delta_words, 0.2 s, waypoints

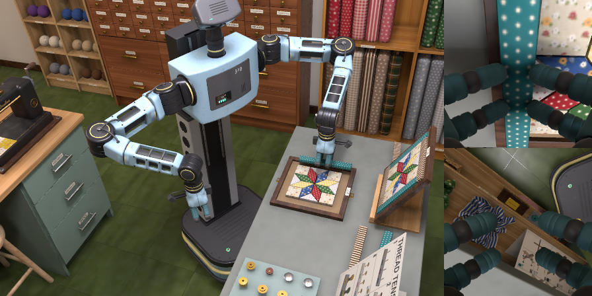R -189 1164 1036, 0 100 0, -28 0 96, 30, tips 19 -23 109, 19 23 109, -19 23 109, -19 -23 109. L 279 1210 1297, 0 100 1, -36 1 -93, 16, tips 19 16 109, 19 -16 109, -19 -16 110, -19 16 109. Base. Camera 1250, -6 64 76, 100 10 0

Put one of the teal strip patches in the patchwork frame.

R right 0 tipaway 0 open 1t500500500i500500500m500500500r500499500 L left 4 down 3 cw 1 close 15t500493496i500510494m500510494r500490494 B500500500
